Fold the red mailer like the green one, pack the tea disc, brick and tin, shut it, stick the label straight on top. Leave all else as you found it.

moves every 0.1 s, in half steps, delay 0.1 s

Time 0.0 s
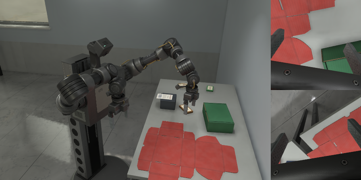C527 R474682509500600500559500581110e432606462 L578696559500600500559500581110e557614616

hold
R500498500 L500498500
R500490500e500490500 L500490500e500490500
R500480500e500480500 L500480500e500480500
R498470501e500468500 L500468500e500468500
R498460501e500460500 L498460501e500460500
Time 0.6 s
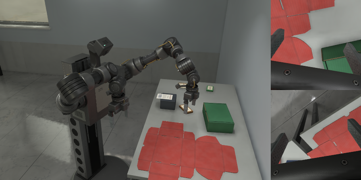C527 R474680509500600500559500581110e432604462 L579694559500600500559500581110e557612616

R500450500e498452501 L500450500e498452501
R500442500e496448502 L500442500e497448499
R500444500e496448502 L500442500e497448499
R500448500e498452501 L500448500e500452500
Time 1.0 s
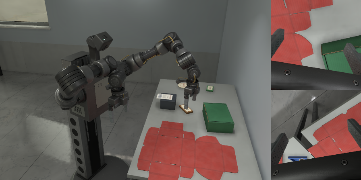C527 R474671509500600500559500581110e432596462 L579685559500600500559500581110e556603616

R500454500e500456500 L498456501e500454500
R500454500e500456500 L500456500e500454500
R500456500e500456500 L500456500e500456500
R500458500e500456500 L500456500e502458499
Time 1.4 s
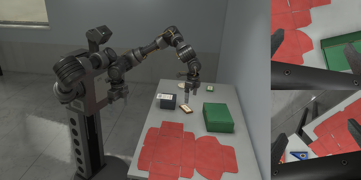C527 R474661509500600500559500581110e432586462 L578675559500600500559500581110e556594616

R500456500e500454500 L500454500e500456500
R500454500e500454500 L500456500e500454500
R500452500e500454500 L500454500e500452500
R498456501e502456499 L498456501e500454500
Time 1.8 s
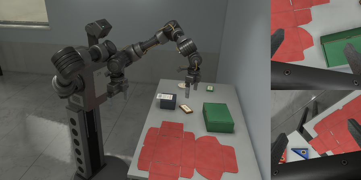C527 R474652509500600500559500581110e432578462 L579666559500600500559500581110e556585616

R498454501e500454500 L500452500e500454500
R500456500e500454500 L500454500e501456502
R500452500e500454500 L500454500e500454500
R500454500e500454500 L500454500e500454500
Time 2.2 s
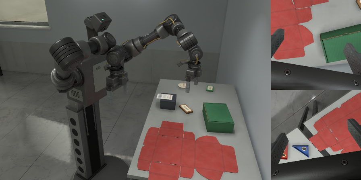C527 R474643509500600500559500581110e432569462 L579657559500600500559500581110e556576616

R500454500e500454500 L500454500e500454500
R500456500e500454500 L500454500e500454500
R500454500e500454500 L498454501e500454500
R500454500e500454500 L500454500e500454500
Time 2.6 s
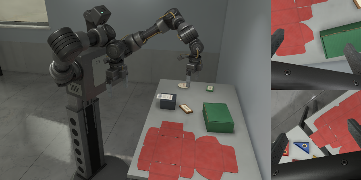C527 R474635509500600500559500581110e432560462 L579648559500600500559500581110e556567616

R500454500e500454500 L500454500e500454500
R498454501e500456500 L500456500e500456500
R498456501e502458499 L498458501e501456502
R500462500e504458498 L500462500e503458501
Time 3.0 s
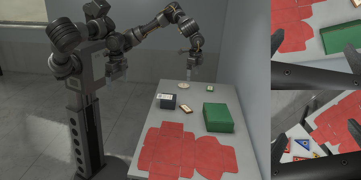C527 R474626509500600500559500581110e432551462 L579640559500600500559500581110e556559616

R500472500e505464497 L500470500e505464502
R500482500e504476498 L500482500e504478500
hold
R500498500
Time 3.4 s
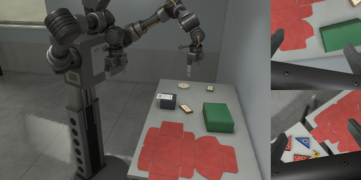C527 R474620509500600500559500581110e432544462 L578634559500600500559500581110e557552616

hold
hold
hold
B500500497
B500500491
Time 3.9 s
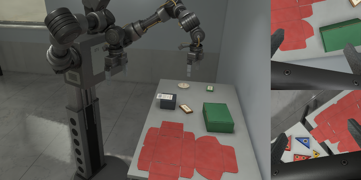C527 R474620509500600500559500581110e432544462 L578634559500600500559500581110e557552616

B500500481
B500500472
R496500497 L498498496 B500500463
B500500455
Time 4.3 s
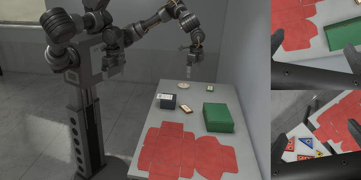C527 R470620507500600500563500578110e426544462 L577634552500600500563500578110e558552610

R496500497 L498498496 B500500448
B500500442
B500500436
L497500499 B500500430
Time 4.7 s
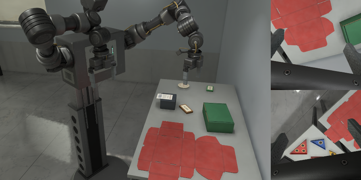C527 R456620501500600500574500567110e406544463 L569633529500600500574500568110e559552590

B500500425
B500500421
L497498499 B500500419
B500500418
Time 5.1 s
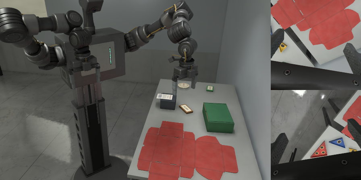C527 R435620497500600500587500550110e378544471 L551634499500600500587500550110e555552561

R499498503 B500500415
B500500416
B500500417
B500500420
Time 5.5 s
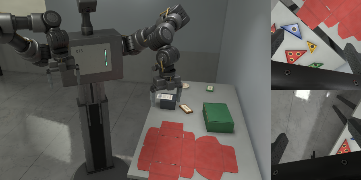C527 R408620498500600500597500524110e343544491 L520634469500600500597500524110e539552524

B500500421
B500500425
B500500431
B500500437
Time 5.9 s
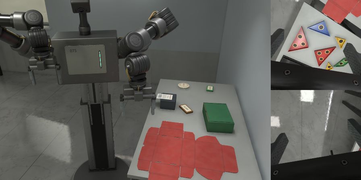C527 R389620504500600500600500504110e327544507 L493634452500600500600500504110e525552505

B500500443
L503500501 B500500449
L503500501 B500500457
R502500499 B500500465
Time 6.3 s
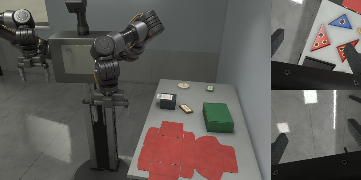C527 R374620511500600500599500487110e313544525 L468633443500600500599500487110e508552490

L503500501 B500500474
L504500500 B500500483
R504500500 L507500501 B500500492
hold
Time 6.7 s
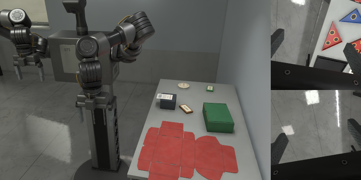C527 R368620516500600500598500478110e308544535 L455634440500600500598500479110e500552483

hold
hold
L498498501
hold
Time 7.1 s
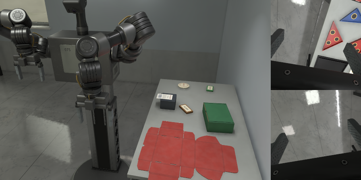C527 R368620516500600500598500478110e308544535 L456634440500600500598500478110e500552483

hold
L500500500
hold
hold
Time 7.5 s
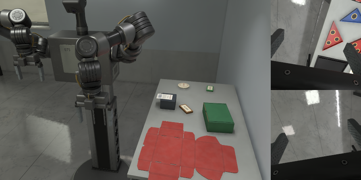C527 R368620516500600500598500478110e308544535 L456633440500600500598500478110e500552483

hold
hold
B505500500
B517500500
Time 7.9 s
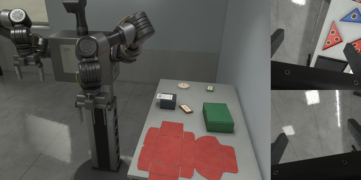C527 R368620516500600500598500478110e308544535 L456633440500600500598500478110e500552483

B532500499
B545500499
B553500499
B559500499
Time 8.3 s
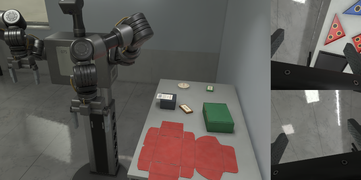C527 R365619503500600499598500478110e306544524 L452633426500600500598500478110e497552471

B558500499
B553500500
B545500500
B532500499
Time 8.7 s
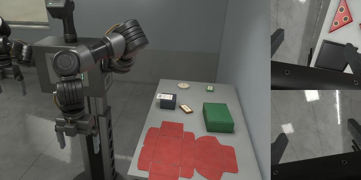C527 R359620478500600500598500478110e300544500 L447634402500600500598500478110e491552447

B517500499
hold
hold
hold
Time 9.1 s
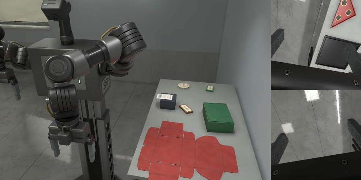C527 R358620471500600500597500478110e298544491 L445634395500600501598500478110e489552438

hold
hold
hold
hold
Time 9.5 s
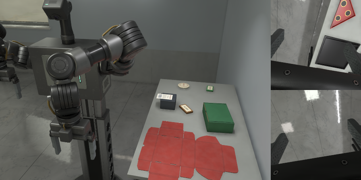C527 R358620472500600500597500478110e298544492 L445634396500600500598500478110e489552439

hold
hold
B500500502
B500500507
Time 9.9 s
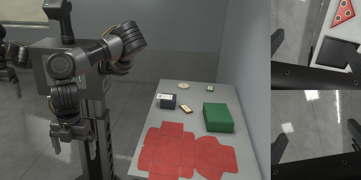C527 R358620473500600500597500478110e298544492 L445633396500600500598500478110e489552439

B500500514
B500500521
B500500528
L504500503 B500500535
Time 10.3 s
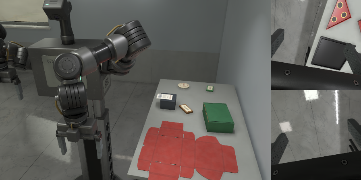C527 R361620470500600500598500482110e300544487 L452634397500600500598500482110e493552441

R503500501 L504500503 B500500541
R502500499 L503500501 B500500547
B500500553
B500500559
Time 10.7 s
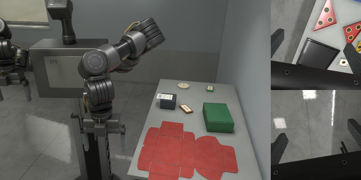C527 R374620462500600500600500497110e312544470 L474634404500600500600500497110e510552455

L503500501 B500500563
B500500568
R503500501 B500500572
L501500502 B500500577
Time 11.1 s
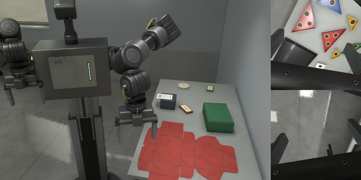C527 R389620457500600500599500514110e324544456 L498634416500600500599500514110e522552469

B500500578
R501498502 B500500580
L501498502 B500500583
B500500586
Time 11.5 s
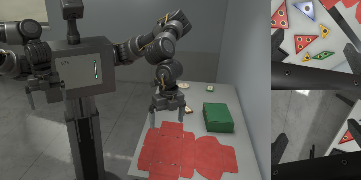C527 R412620453500600500593500537110e349544437 L527634439500600500593500537110e538552496

B500500587
B500500587
B500500586
B500500585
